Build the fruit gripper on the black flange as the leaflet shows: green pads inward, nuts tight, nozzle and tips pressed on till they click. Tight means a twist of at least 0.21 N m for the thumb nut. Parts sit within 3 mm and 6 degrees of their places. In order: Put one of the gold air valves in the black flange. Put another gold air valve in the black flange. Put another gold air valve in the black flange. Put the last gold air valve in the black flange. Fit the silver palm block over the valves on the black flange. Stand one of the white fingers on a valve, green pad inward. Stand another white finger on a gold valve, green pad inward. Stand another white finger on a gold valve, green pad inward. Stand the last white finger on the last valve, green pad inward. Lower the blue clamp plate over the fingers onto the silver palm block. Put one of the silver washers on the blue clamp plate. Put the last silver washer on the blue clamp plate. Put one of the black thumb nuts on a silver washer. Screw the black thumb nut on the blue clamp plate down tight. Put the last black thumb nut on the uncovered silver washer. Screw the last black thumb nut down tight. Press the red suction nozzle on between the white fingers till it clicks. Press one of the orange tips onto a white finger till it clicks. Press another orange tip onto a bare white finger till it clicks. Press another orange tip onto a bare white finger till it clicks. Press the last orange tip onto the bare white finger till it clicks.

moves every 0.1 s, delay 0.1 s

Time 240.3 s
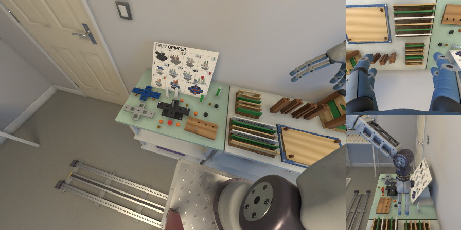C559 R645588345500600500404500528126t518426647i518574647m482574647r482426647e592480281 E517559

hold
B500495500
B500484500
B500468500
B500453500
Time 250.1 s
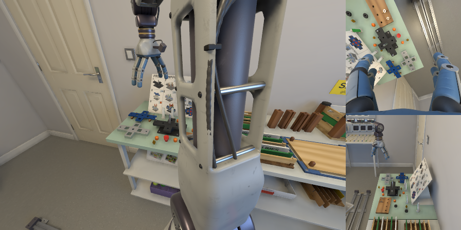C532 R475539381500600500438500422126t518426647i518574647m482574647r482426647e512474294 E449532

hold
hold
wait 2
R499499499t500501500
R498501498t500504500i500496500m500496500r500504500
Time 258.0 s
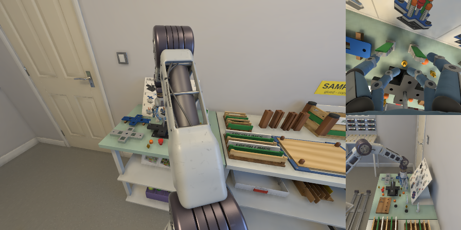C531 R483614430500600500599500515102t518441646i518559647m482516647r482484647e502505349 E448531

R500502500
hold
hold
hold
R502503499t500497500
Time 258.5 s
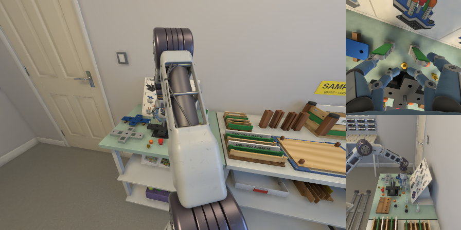C531 R483616430500600500599500515102t518441646i518559647m482516647r482484647e501506350 E448531

R503506498
R503510498
R501511499
R500510500
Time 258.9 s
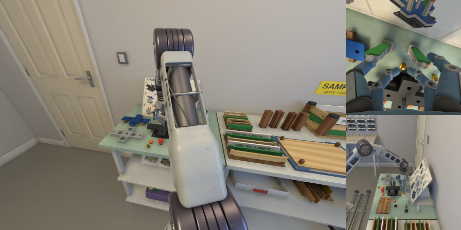C531 R484620430500600500599500515105t518438646i518559647m482516647r482484647e502507351 E448531

R500507500
hold
hold
hold
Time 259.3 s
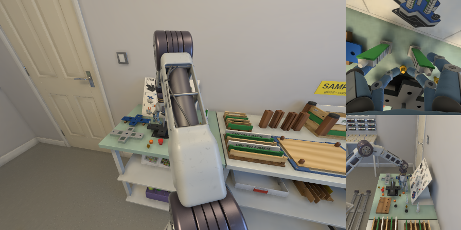C531 R484621430500600500599500515105t518438646i518559647m482516647r482484647e501508351 E448531

Rm500495500r500505500
Rm500493498r500507498
Rm500493497r500507497
Rm500492497r500508497
Rm500492497r500508497
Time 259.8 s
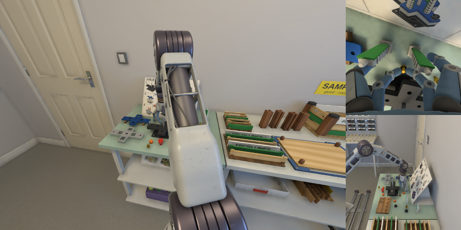C531 R484621430500600500599500515105t518438646i518559647m482511646r482489646e501507351 E448531

Rm500492497r500508497
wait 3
R500491500
R500480499
R502466496
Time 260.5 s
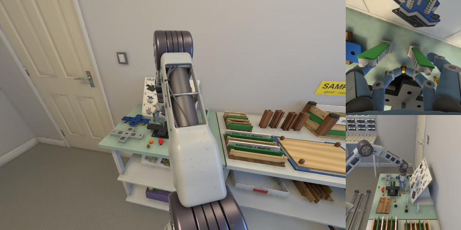C531 R484620430500600500599500515105t518438646i518559647m482511646r482489646e502507351 E448531

R504460490
R509467479
R511483472
R509499478
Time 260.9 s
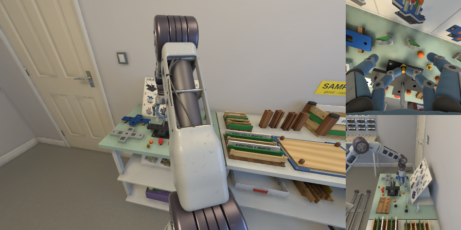C531 R487606424500600501599500515105t518438646i518559647m482511646r482489646e505497341 E448531

R504507490
R501508498
hold
hold
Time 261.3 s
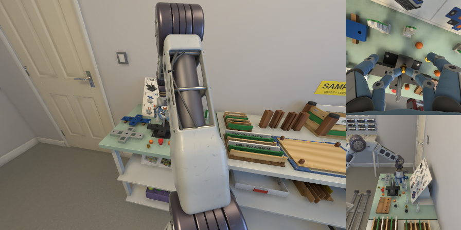C531 R488607420500600500599500515105t518438646i518559647m482511646r482489646e505496340 E448531

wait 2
R500503498
R501507496
R501508497
R501506499
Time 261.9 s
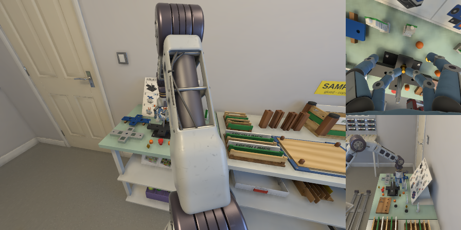C531 R488609419500600500599500515105t518438646i518559647m482511646r482489646e505496340 E448531

hold
R500501500
hold
hold
R500503500
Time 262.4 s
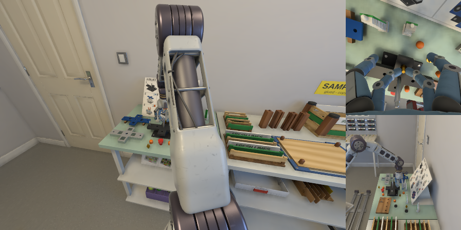C531 R489610419500600500599500515105t518438646i518559647m482511646r482489646e505496340 E448531

R500505500
R500506500
R500504500
hold
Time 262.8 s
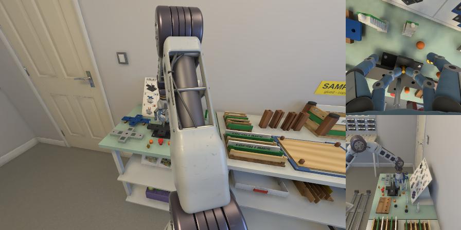C531 R489612419500600500599500515105t518438646i518559647m482511646r482489646e505497341 E448531

Rm500494498
Rr500506498
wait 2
Rm500503499r500497499
hold
Rm500503499r500497499
Rm500505500r500495500
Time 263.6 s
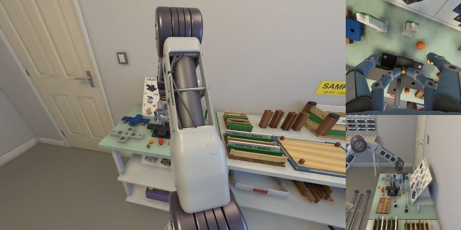C531 R489612419500600500599500515105t518438646i518559647m482513645r482487645e505497341 E448531

Rm500504501r500497501
Rm500502501
Rm500500501r500500501
Rm500499501r500500501
hold
Rm500500501
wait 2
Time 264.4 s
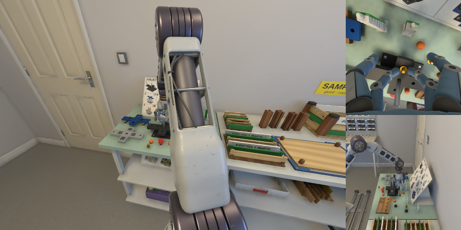C531 R489612419500600500599500515105t518438646i518559647m482516647r482483646e505497341 E448531

R500491500t500513500i500496500
R500480500t500516500i500493500
R500464499501500500500t500517500i500490500
R499455496t500513500i500489500
R493453482t500512500i500488500
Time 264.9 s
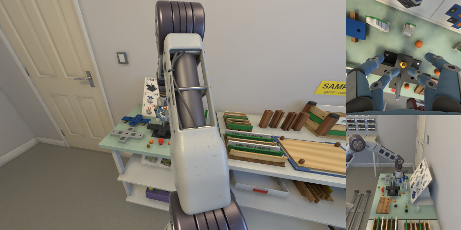C531 R489605419500600501599500515084t518453646i518553646m482517647r482483646e505494338 E448531

R486463467t500512500i500488500
R481480452t500511500i500488500
R479498445t500511500i500488500
R477508441t500511500i500488500
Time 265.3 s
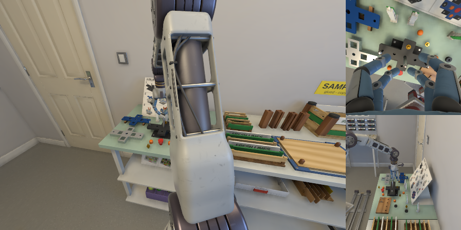C531 R484590407500600501599500515056t518468647i518539646m482516647r482483646e506485323 E448531

R476510441499500500500t500511500i500488500
R477511441t500505500i500488500
R478515444t500505500i500488500
R482527453t500503499i500497499m500495498r500505499
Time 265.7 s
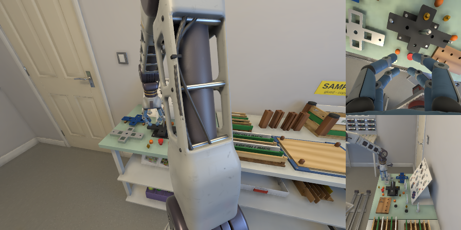C531 R475593382500600501599500515029t518480647i518525647m482516647r482483646e505479308 E448531

R486539465t500511496i500488495m500484494r500516494
R492543481t500502500i500498500m500501500r500500501
R497538493i500498501m500504501
R500528499t500497502i500502502m500505502r500495502
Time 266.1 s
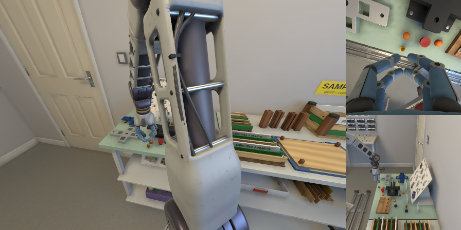C531 R469607367500600501599500515011t518488644i518515644m482508644r482492644e501479306 E448531

R501517500t500498501i500500501m500504501r500496501
R500508501m500502501
hold
Ri500499500
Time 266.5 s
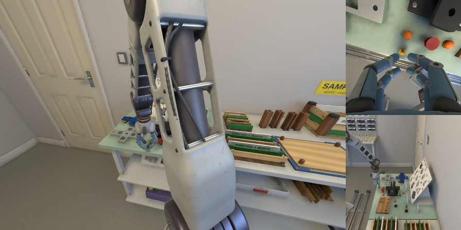C531 R469616367500600500599500515017t518484647i518517646m482515646r482485646e499481312 E448531

hold
hold
R499507500
R499513500
R499515501
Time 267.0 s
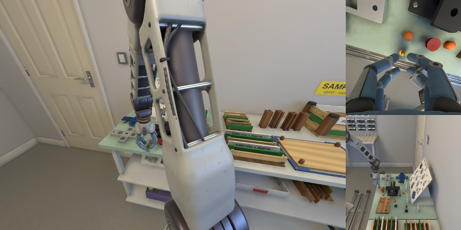C531 R469617367500600501599500515016t518484647i518516646m482516647r482484647e498482312 E448531

R500510500
R500506500
hold
hold
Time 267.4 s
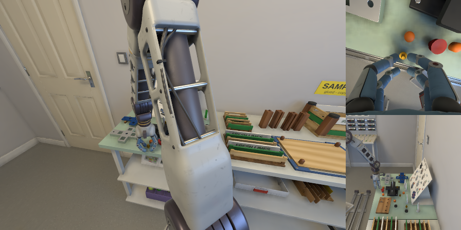C531 R469621367500600501599500515016t518484647i518516646m482516647r482484647e496483315 E448531

hold
Rt500504500i500497500m500497500r500504500
Rt500505500i500496500m500495500r500505500
Rt500505500i500496500r500505500
Rt500505500i500495500m500495500r500506500
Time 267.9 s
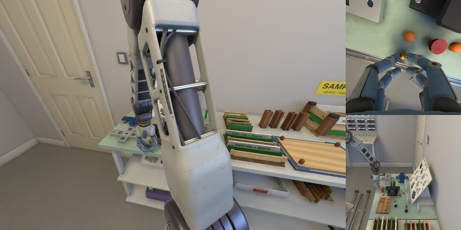C531 R469621367500600501599500515009t518488647i518513646m482512647r482488647e496483315 E448531

Rt500505500i500495500m500495500r500505500
Rt500500499i500500499m500495500r500506500
Rt500500499i500500499m500495500
Rt500505498i500494498m500497498r500504498
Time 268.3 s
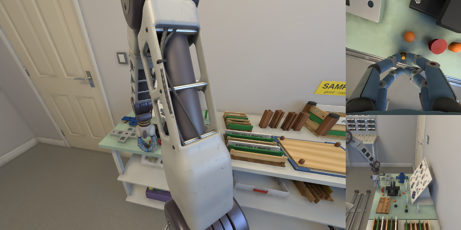C531 R469621367500600501599500515008t518489647i518513647m482508647r482493647e496483315 E448531

Rt500509497i500489496m500492495r500508495
Rt500512496i500484494m500488493r500513493
R500495500
R501486501
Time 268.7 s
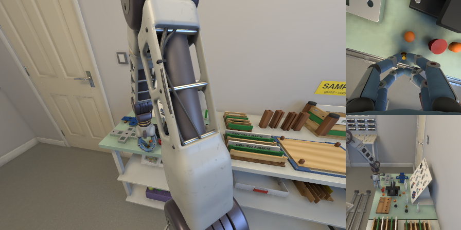C531 R469620367500600501599500515005t518491647i518512647m482506645r482495646e497483315 E448531

R507478509
R518473522
R527472533
R533472539
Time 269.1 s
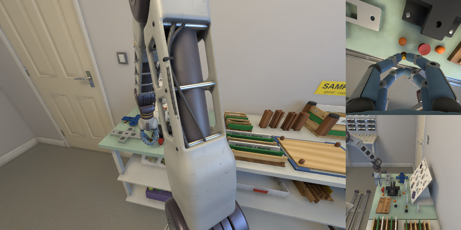C531 R475610375500600501599500515005t518491647i518512647m482506645r482495646e502481312 E448531

R532480538
R527491532
R517502521
R508508509
